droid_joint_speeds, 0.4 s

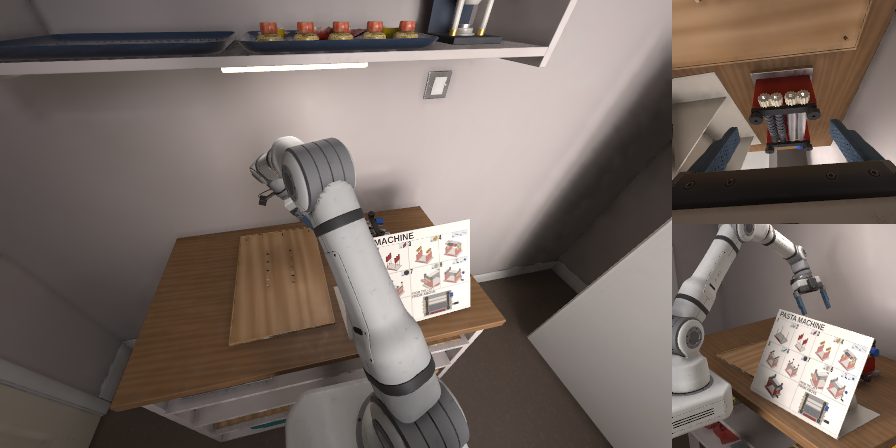R joints -20 42 78 -31 74 -58, 656 101 1072, 1 -53 -85, 100 1 0, 110. Torso joints 569. Base. Camera 6 135 1608, 73 -14 -67, -18 -98 0

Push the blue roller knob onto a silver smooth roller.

done
